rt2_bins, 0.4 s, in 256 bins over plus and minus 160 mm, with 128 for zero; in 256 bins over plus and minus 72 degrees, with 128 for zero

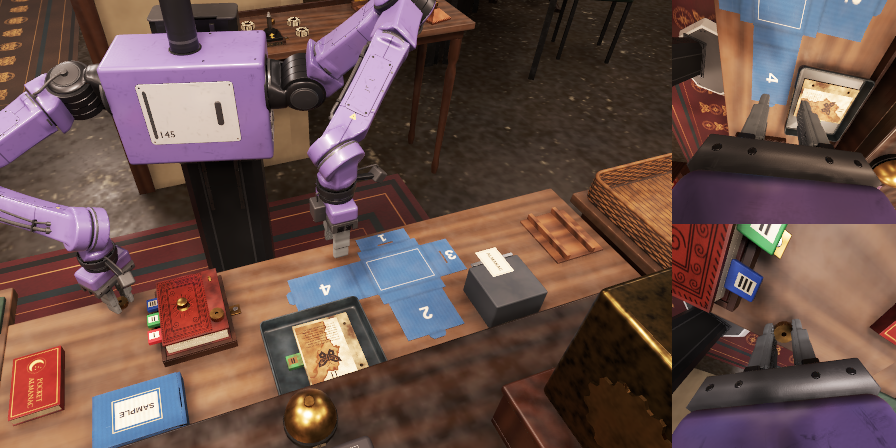R 421 -158 33, 1 0 -100, 84 -54 1, 24. L 420 293 173, 0 0 -100, 97 26 0, 40. Base. Camera 1093 243 869, -72 5 -69, 7 100 0

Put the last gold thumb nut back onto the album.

0 128 128 130 128 128 128 255 128 128 128 128 128 128 146 128 128 128
